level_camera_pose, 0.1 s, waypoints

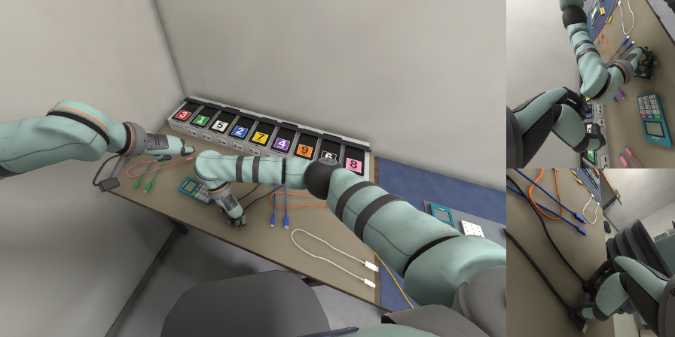R -47 568 204, -8 99 -6, 67 1 -75, 13, tips 13 21 91, 14 58 91, 5 37 62. L -184 362 290, -13 91 40, -95 0 -31, 13, tips 14 -22 90, 14 -57 91, 5 -36 62. Base. Head -9 46. Camera 1329, 2 82 58, 100 -2 0
R488642301492599494567501425013t500500500i500500500m500500500 L454590323487591540405500469013t500500500i500500500m500500500 B500500500 E500500

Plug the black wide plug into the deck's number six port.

R488643301492599493566500425006t501505499i500495500 L454590323487590541405500469013m500500501 E500499
